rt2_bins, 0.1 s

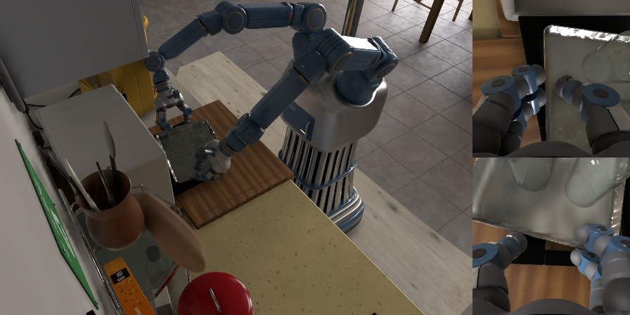R 659 -113 66, 6 66 -75, 100 2 10, 50, tips 0 -38 116, 15 36 117, -17 34 117. L 699 134 70, 57 -32 -75, -16 -94 29, 8, tips 0 16 116, 15 -15 118, -15 -15 117. Camera 1062 863 988, -38 -57 -73, -83 56 0

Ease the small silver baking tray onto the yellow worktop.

0 128 129 129 127 127 128 137 128 128 128 128 128 128 128 128 128 128 127 129 128 128 128 255 128 128 128 128 128 128 128 128 128
